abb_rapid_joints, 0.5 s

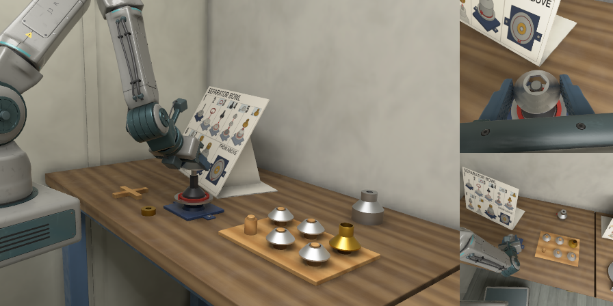R joints -6 37 -41 144 129 68 22, 494 -114 920, 80 18 -57, 24 -97 3, 57. Torso joints 524. Base. Camera -319 -883 1201, 76 61 -22, 63 -77 3
MoveAbsJ [-6.3,36.9,-41.4,144.0,128.5,68.2,21.8], vmax, fine, tool0;
g_MoveTo 56.9;
Set_torso [524.0];
Set_base [0.0,0.0,0.0];

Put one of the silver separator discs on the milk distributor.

MoveAbsJ [-3.4,47.0,-37.7,142.8,134.0,77.1,17.1], vmax, fine, tool0;
g_MoveTo 52.3;
Set_base [0.1,0.0,0.0];
